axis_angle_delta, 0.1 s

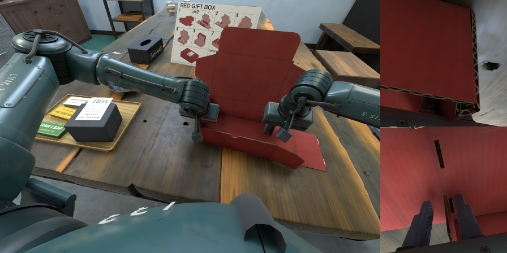R 513 -125 28, 29 0 -96, -2 100 0, 30. L 500 110 26, 55 1 -83, -1 100 0, 10. Base. Head 18 47. Camera 102 25 413, 65 22 -73, 31 -95 0

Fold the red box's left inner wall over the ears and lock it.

right position: 0.2 0.0 -0.2; rotation: -0.09 0.99 0.09 0.2
left position: 0.2 0.0 -2.2; rotation: 0.16 -0.98 -0.07 1.2; gripper: 0.8
base: 0.0 0.0 0.0
